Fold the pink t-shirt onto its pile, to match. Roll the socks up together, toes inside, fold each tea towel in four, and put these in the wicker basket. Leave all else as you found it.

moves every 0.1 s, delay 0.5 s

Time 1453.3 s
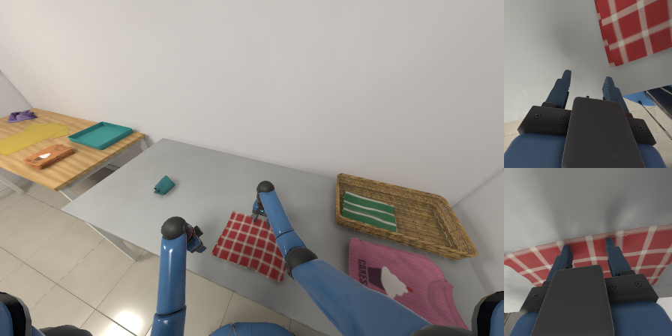C542 R512700368496599488594500465060e537638299 L442684334509597523564512424058e444659248 E500542

L504500499500499500506
L510500498499497499500
R501503500 L516501495499495499500
L522501494498493499500
L528501492498492499500
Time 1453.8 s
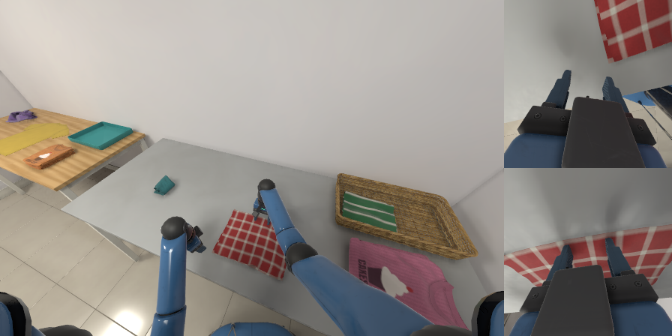C542 R512700369495599488594500465060e537638300 L442684334509597523564512424058e444659248 E500542

L532502491497491499500
L533503490497490498500
L534503490497489498500
L534503491497490499500
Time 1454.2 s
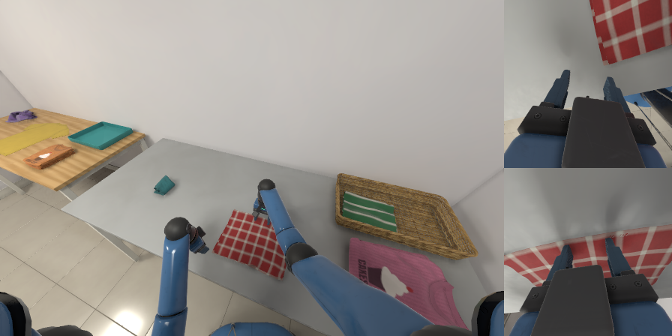C542 R512700369495599487594500465060e537638300 L447684332508597522568511428064e445659246 E500542

L534503492497491499500
L533504492497491499500
L534506492496491499500
L534507493496491499500
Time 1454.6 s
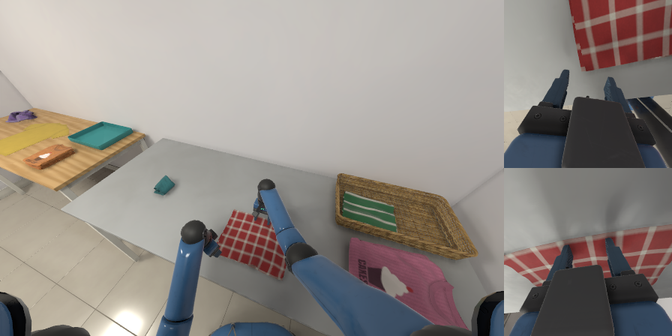C542 R512700369495599487594500465060e537638300 L460685327507598519578507438064e444659244 E500542

L533507494497492499500
L529507495497493499500
L525506496497494499500
L518504497498495499500
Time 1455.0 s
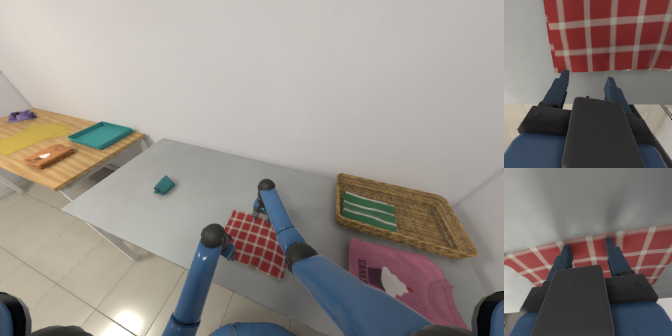C542 R512700369495599487594500465060e537638300 L477687323504599515588503452064e445659246 E500542

L511503498499497499500
L506502500
hold
hold
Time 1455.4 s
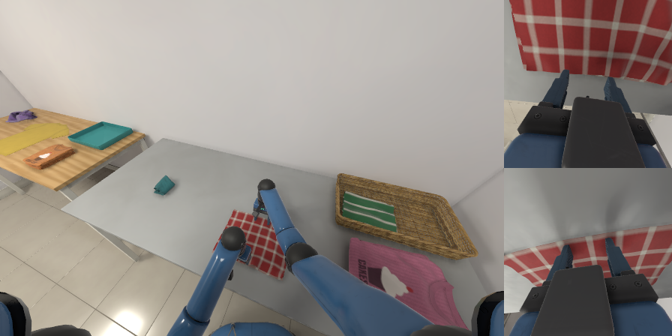C542 R512700369495599487594500465060e537638300 L490690320504599511593501462064e448659250 E500542

hold
L500500500499500500512
L500502500
L499503500499499501500
